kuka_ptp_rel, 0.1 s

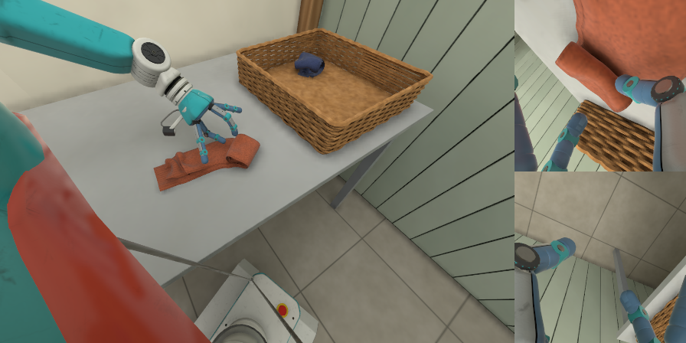R joints 64 60 -66 116 82 -87 16, 402 -239 259, 0 -1 -100, 62 78 0, 60, tips 0 -37 124, 96 0 109, 0 36 123, -92 0 112. L joints 13 63 -49 90 117 -38 -87, 363 314 57, 21 -69 -69, -20 66 -72, 40, tips 0 27 123, 96 0 109, 0 -26 123, -96 0 108. Torso joints 579. Base. Head 37 54. Camera 134 44 383, 46 35 -81, 60 -80 0

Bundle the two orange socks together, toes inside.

R: GRIP(59.4)
L: PTP_REL {A1 1.86, A2 1.61, A3 -2.08, A4 2.35, A5 -3.21, A6 1.04, A7 4.94}
L: GRIP(45.0)
L: SET_thumb({thumb_x 0.0, thumb_y 0.9, thumb_z 0.0})
